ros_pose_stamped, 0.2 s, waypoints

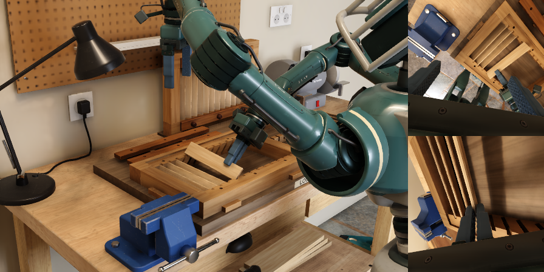R 394 158 94, 7 64 -76, 0 -77 -64, 5. L 420 318 347, 0 0 -100, 50 -87 0, 110. Base. Camera -411 1038 621, 67 -65 -36, -69 -72 2
right_pose: {position: {x: 0.3943, y: 0.1579, z: 0.0942}, orientation: {x: -0.939, y: 0.010, z: -0.033, w: 0.342}}
right_gripper: {position: 0.0048}
left_pose: {position: {x: 0.4204, y: 0.3178, z: 0.3466}, orientation: {x: -0.966, y: -0.258, z: -0.002, w: 0.001}}
left_gripper: {position: 0.1100}
base: {forward: 0.0000, left: 0.0000, turn_left: 0.000}

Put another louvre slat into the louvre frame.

right_pose: {position: {x: 0.3917, y: 0.1609, z: 0.0913}, orientation: {x: -0.941, y: 0.001, z: -0.011, w: 0.338}}
right_gripper: {position: 0.0000}
left_pose: {position: {x: 0.4202, y: 0.3176, z: 0.3468}, orientation: {x: -0.967, y: -0.256, z: 0.001, w: -0.001}}
base: {forward: 0.0001, left: 0.0005, turn_left: 0.000}
